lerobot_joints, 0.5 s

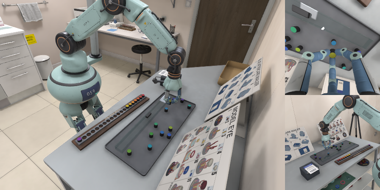R joints -12 44 82 -1 48 -71, 563 124 87, 0 0 -100, 11 99 0, 14, tips 0 -15 145, 14 8 146, -12 7 146. Torso joints 300. Base. Camera 798 -527 604, -44 69 -58, 84 55 2
{"j1.pos": -12.1, "j2.pos": 43.7, "j3.pos": 82.2, "j4.pos": -1.5, "j5.pos": 48.1, "j6.pos": -70.6, "grip.pos": 10, "thumb_x.pos": 0.0, "thumb_y.pos": -15.4, "thumb_z.pos": 145.5, "index_x.pos": 13.7, "index_y.pos": 7.7, "index_z.pos": 145.5, "middle_x.pos": -12.2, "middle_y.pos": 6.7, "middle_z.pos": 145.6, "t1.pos": 299.9, "forward.pos": 0.0, "left.pos": 0.0, "turn_left.pos": 0.0}

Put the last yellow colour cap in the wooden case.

{"j1.pos": -6.9, "j2.pos": 31.5, "j3.pos": 107.9, "j4.pos": -1.1, "j5.pos": 35.0, "j6.pos": -75.9, "grip.pos": 0, "thumb_x.pos": 0.0, "thumb_y.pos": -4.1, "thumb_z.pos": 139.8, "index_x.pos": -0.4, "index_y.pos": -0.7, "index_z.pos": 137.3, "middle_x.pos": 2.5, "middle_y.pos": -1.3, "middle_z.pos": 136.8, "t1.pos": 299.9, "forward.pos": -0.1, "left.pos": 0.0, "turn_left.pos": 0.0}
